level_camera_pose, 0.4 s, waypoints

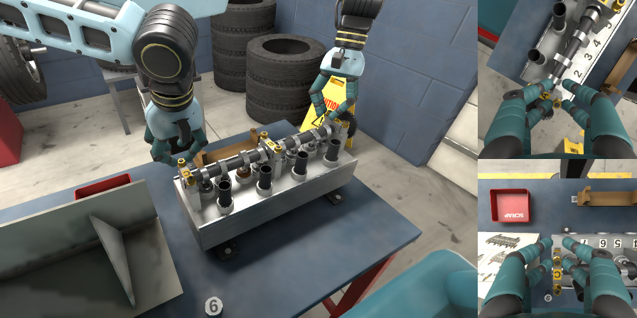R -116 316 380, -14 96 25, 88 0 48, 12, tips 19 -14 131, 19 15 131, -19 14 131, -19 -14 131. L 204 317 524, -15 96 -25, -85 0 52, 12, tips 19 14 131, 19 -14 131, -19 -14 131, -19 14 131. Base. Camera 509, 0 66 75, 100 0 0
R471579345486596525588500548012t500500500i500500500m500500500r500500500 L551579381485596475415500552012t500500500i500500500m500500500r500500500 B500500500

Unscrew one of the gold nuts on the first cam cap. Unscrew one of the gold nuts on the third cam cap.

R471579345485596525586500550000t500508497i500489496m500488495r500511496 L551579381486596475414500550002t500495499i500508498m500509497r500493498
